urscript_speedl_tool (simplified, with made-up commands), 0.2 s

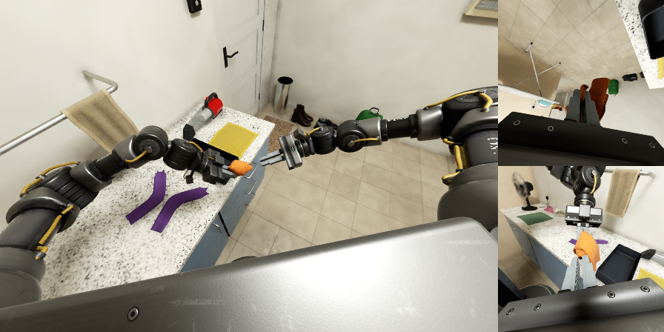R 53 475 351, -92 34 -16, -27 -29 92, 7. L -59 531 334, 69 71 12, -18 0 98, 6. Base. Head -10 55. Camera 1039, 0 82 57, 100 0 0

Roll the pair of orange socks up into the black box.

right: speedl(in_tool([0.000, 0.000, 0.000, 0.00, 0.00, 0.00]), a=5)
right: rq_move(235)
left: speedl(in_tool([0.000, 0.000, 0.000, 0.00, 0.00, 0.00]), a=5)
left: rq_move(255)
set_base([0.000, 0.000, -0.12])
set_head([0.00, 0.00])
